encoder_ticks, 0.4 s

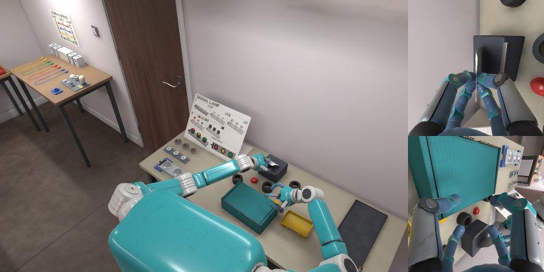R joints 45 33 -39 82 89 -63 -4, 525 -74 157, 9 76 -64, 76 36 54, 60, tips 0 -38 123, 36 0 123, 0 36 123, -35 0 123. L joints 55 4 -30 50 9 -40 77, 719 43 149, 80 -24 -55, -56 -62 -55, 1, tips 0 8 123, 7 0 123, 0 -7 123, -7 0 123. Torso joints 517. Base. Camera -286 -325 1237, 61 46 -65, 55 -83 -7
2565,2420,1608,2977,3060,1332,1997,60,0,-38,123,36,0,123,0,36,123,-35,0,123,2677,2097,1705,2616,2149,1588,2926,1,0,8,123,7,0,123,0,-7,123,-7,0,123,517,0,0,2048

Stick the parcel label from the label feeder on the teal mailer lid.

2575,2405,1602,2956,3064,1325,1979,50,0,-32,122,31,0,123,0,31,123,-31,0,123,2550,2145,1702,2885,2091,1475,2949,0,0,1,119,-4,0,116,0,4,117,3,0,117,517,0,0,2048
